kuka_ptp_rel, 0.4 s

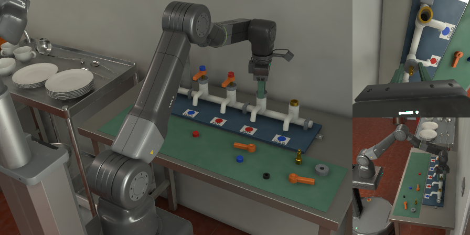R joints 0 58 48 0 74 71, 733 -61 110, 1 1 -100, -95 -32 -1, 38. Torso joints 452. Base. Camera -481 -611 894, 66 51 -55, 56 -82 -9

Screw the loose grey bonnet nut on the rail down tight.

PTP_REL {A1 0.04, A2 0.20, A3 -0.47, A4 0.11, A5 0.61, A6 -43.46}
GRIP(28.8)
